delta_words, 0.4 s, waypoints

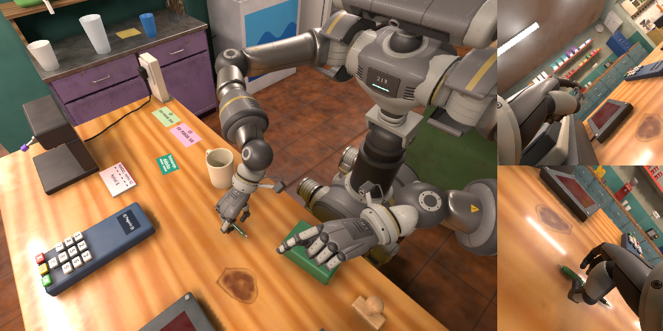R -63 628 384, 1 100 0, -72 0 -69, 13, tips 14 21 90, 14 58 92, 5 36 63, -8 34 56, -18 33 50. L 72 452 211, -61 76 -21, 72 65 25, 0, tips 27 -66 79, 25 -92 102, 4 -34 54, -8 -32 50, -18 -32 46. Camera 1545, -4 72 69, 100 5 0

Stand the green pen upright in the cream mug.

R right 4 up 1 near 4 tipaway 0 open 1t500500500i500500500m500500500r500500500l500500501 L right 0t500500500m500500500r500500500l500500500
